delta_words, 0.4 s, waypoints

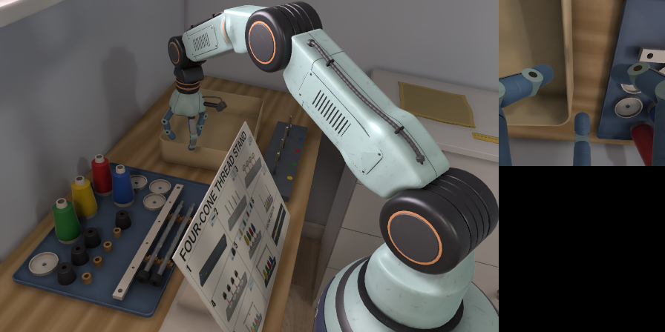R -108 633 920, 0 100 0, -62 0 -79, 64, tips 0 -40 146, 35 20 146, -34 20 146. Base. Camera 751, 6 61 79, 99 -10 0

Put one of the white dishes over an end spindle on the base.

R left 117 down 37 near 74 cw 2 close 1t500501500i500500500m500499500 B500500500
